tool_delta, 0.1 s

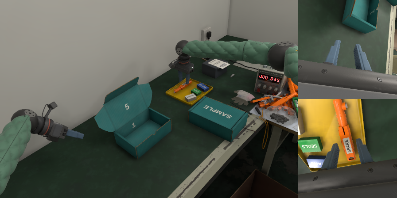R 133 758 1194, 0 100 0, -70 0 72, 40. L -355 651 685, 65 70 30, 67 -34 -66, 32. Base. Camera 1557, -6 59 81, 99 10 0

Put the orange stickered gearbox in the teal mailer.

R504499528500500501497 L500500500 B500500500
